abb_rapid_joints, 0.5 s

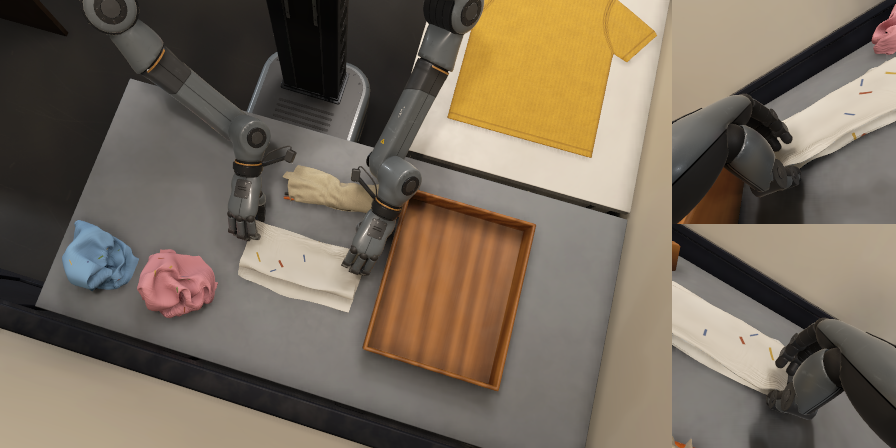R joints 54 9 -112 59 -12 -54 139, 558 102 27, 35 18 -92, 94 0 35, 31, tips 17 23 124, 26 70 125, 6 71 125, -15 70 121. L joints -3 35 -25 75 -5 -3 52, 555 334 26, 35 -17 -92, -93 0 -36, 31, tips 17 -23 123, 26 -70 124, 6 -70 124, -15 -70 121. Torso joints 819. Base. Camera 721 349 1165, -19 -6 -98, -30 95 0
T_ROB_R: MoveAbsJ [53.6,8.8,-112.3,58.9,-12.5,-54.5,138.8], vmax, fine, tool0;
T_ROB_R: g_MoveTo 31.1;
T_ROB_R: Set_thumb [16.9,22.7,123.8];
T_ROB_R: Set_index [25.6,70.1,124.8];
T_ROB_R: Set_middle [5.6,70.6,124.9];
T_ROB_R: Set_ring [-14.6,69.7,121.4];
T_ROB_L: MoveAbsJ [-3.4,35.2,-24.7,75.3,-5.4,-2.6,52.3], vmax, fine, tool0;
T_ROB_L: g_MoveTo 31.0;
T_ROB_L: Set_thumb [17.0,-23.0,123.1];
T_ROB_L: Set_index [25.7,-70.4,124.4];
T_ROB_L: Set_middle [5.6,-70.5,123.9];
T_ROB_L: Set_ring [-14.6,-70.1,121.3];
Set_torso [819.5];
Set_base [0.0,0.0,0.0];

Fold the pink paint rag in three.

T_ROB_R: MoveAbsJ [54.5,11.4,-110.9,64.3,-10.1,-55.5,135.9], vmax, fine, tool0;
T_ROB_R: g_MoveTo 30.5;
T_ROB_R: Set_thumb [17.1,23.4,123.7];
T_ROB_R: Set_index [25.4,69.9,124.8];
T_ROB_R: Set_middle [5.6,70.5,124.9];
T_ROB_R: Set_ring [-14.4,69.8,121.4];
T_ROB_L: MoveAbsJ [-4.1,39.6,-27.2,79.4,-3.2,-5.8,54.9], vmax, fine, tool0;
T_ROB_L: g_MoveTo 30.8;
T_ROB_L: Set_thumb [16.9,-23.2,123.1];
T_ROB_L: Set_index [25.7,-70.1,124.5];
T_ROB_L: Set_middle [5.6,-70.6,123.9];
T_ROB_L: Set_ring [-15.0,-70.7,121.3];
Set_base [0.2,0.0,0.0];
